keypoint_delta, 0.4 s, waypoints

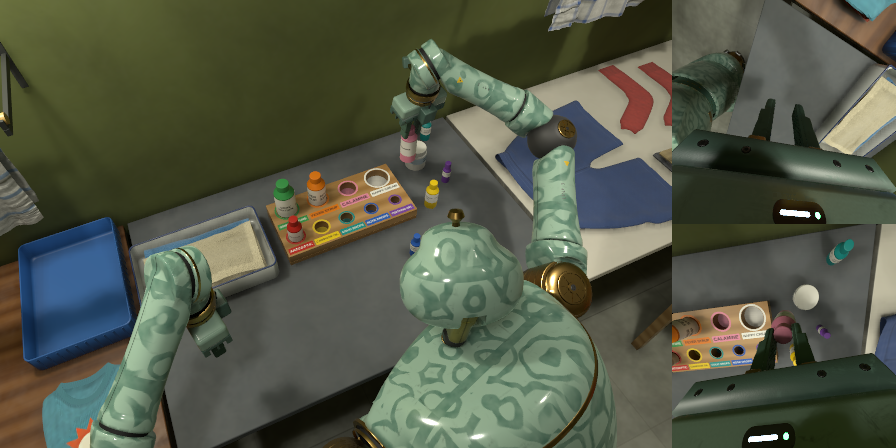R 142 798 871, -8 98 18, 87 -2 49, 23. L -235 776 347, 0 100 1, -59 -1 81, 25. Base. Camera 967, -3 80 60, 100 4 0

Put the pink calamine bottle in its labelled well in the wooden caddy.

R388517453499499489479499500 B500500500
